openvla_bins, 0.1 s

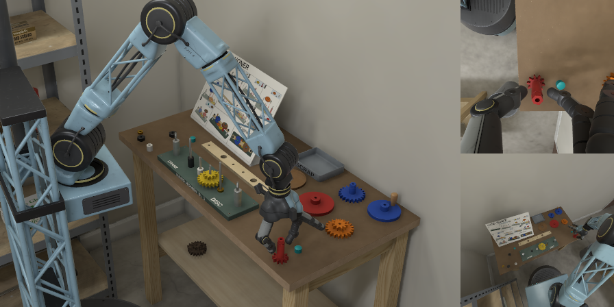R 142 250 1976, 5 83 55, 82 -35 45, 38, tips 0 -32 175, 30 123 158, 0 29 178, -30 125 157. Base. Camera 1321, 0 -85 -53

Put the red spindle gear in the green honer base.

128 128 128 128 128 128 46 128 130 128 128 128 128 128 126 128 128 128 128 128 128 128
